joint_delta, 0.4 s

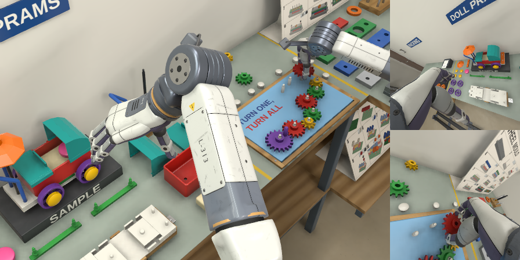R joints -35 40 47 107 18 -83 59, 248 -685 60, -5 -2 -100, 15 -99 2, 35, tips 15 12 125, 15 79 125, 7 45 63, -10 42 56, -22 42 51. L joints 99 13 -70 80 61 -97 60, 625 -2 420, 0 0 -100, -100 0 0, 96, tips 15 12 123, 21 -106 124, 4 -106 125, -13 -107 122, -28 -104 102. Torso joints 724. Base. Camera 484 548 1074, 5 -68 -73, -100 -9 1

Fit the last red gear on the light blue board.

R504494488490491513503485t501513499i501488499m500500500r500500500l500500500 L500500500500500500500500 B500500500
